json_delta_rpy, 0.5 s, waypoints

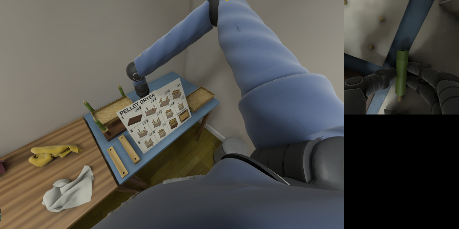R 643 -47 805, -6 -5 -100, -71 -70 8, 17, tips 0 -20 176, 15 19 178, -15 19 178. Base. Camera 127 -28 1480, 57 -20 -80, -33 -94 0

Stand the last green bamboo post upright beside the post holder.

{"arm": {"position": {"x": 19.5, "y": -20.3, "z": 28.9}, "rotation": {"roll": -0.1, "pitch": -0.5, "yaw": -1.0}, "grip": 0.01, "thumb": {"thumb_x": 0.0, "thumb_y": 8.5, "thumb_z": -3.1}, "index": {"index_x": 0.0, "index_y": -6.2, "index_z": -1.9}, "middle": {"middle_x": 0.0, "middle_y": -6.6, "middle_z": -2.7}}}
